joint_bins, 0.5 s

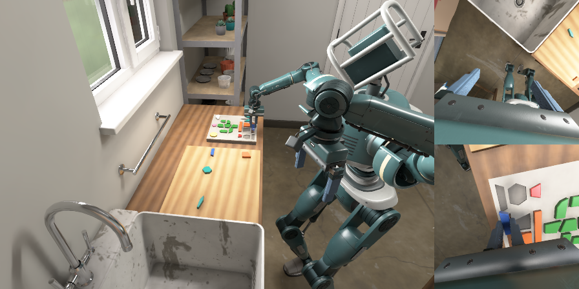R joints 92 120 -114 104 -97 69 -83, 174 -595 78, 0 0 -100, 93 -36 -1, 16. L joints 149 48 -119 102 -51 100 -132, 381 239 452, 0 0 -100, 0 -100 0, 110. Torso joints 407. Base. Camera 713 625 887, -20 -79 -58, -96 27 -3

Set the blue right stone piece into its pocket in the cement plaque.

137 123 125 45 156 129 54 0 128 128 128 129 128 128 128 255 129 128 128 128
